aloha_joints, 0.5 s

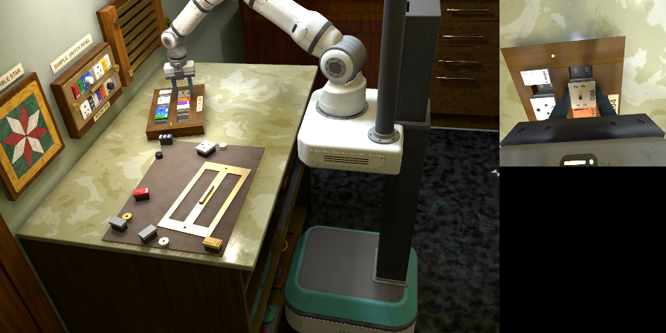R joints 15 54 79 0 47 -124, 681 -168 62, 1 0 -100, -95 -32 -1, 46. Torso joints 580. Base. Camera -88 1347 940, 27 -75 -60, -96 -26 -9
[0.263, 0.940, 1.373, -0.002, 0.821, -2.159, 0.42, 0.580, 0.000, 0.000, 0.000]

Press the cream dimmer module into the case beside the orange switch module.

[0.262, 0.971, 1.364, -0.006, 0.805, -2.155, 0.33, 0.579, 0.000, 0.000, 0.000]
